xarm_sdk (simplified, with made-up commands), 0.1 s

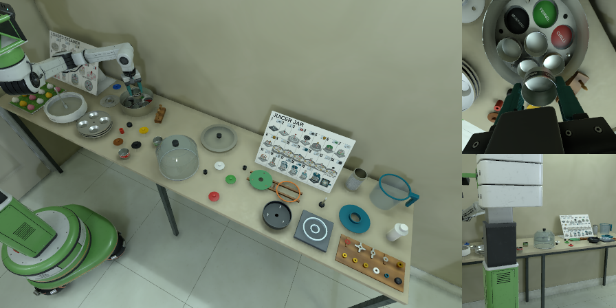R 776 -136 972, 0 0 -100, 85 -53 0, 52. Base. Camera -107 -1141 1977, 57 24 -79, 44 -90 4
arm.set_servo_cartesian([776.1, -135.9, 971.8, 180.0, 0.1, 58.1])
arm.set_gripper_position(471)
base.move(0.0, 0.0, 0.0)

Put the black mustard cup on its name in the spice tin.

arm.set_servo_cartesian([790.0, -85.2, 963.4, 180.0, 0.1, 66.1])
arm.set_gripper_position(358)
base.move(0.0, 0.2, 0.0)
